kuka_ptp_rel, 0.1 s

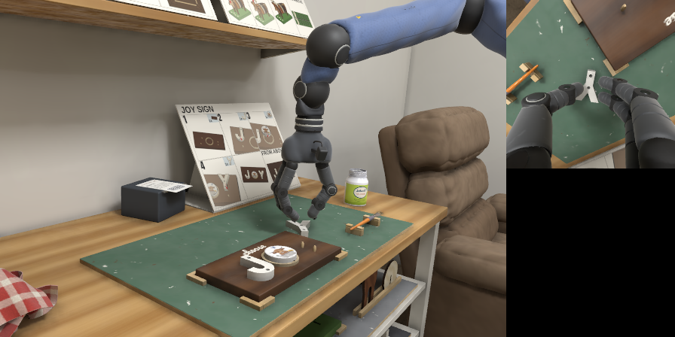R joints 122 27 -117 109 -70 23 119, 720 -91 62, -1 0 -100, 64 77 0, 25, tips 0 -24 176, 15 23 177, -15 25 177. Torso joints 455. Base. Camera 238 724 345, 60 -78 -20, -79 -62 5

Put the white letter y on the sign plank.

PTP_REL {A1 -0.05, A2 0.01, A3 -0.02, A4 0.00, A5 0.02, A6 -0.06, A7 -0.01}
GRIP(23.9)
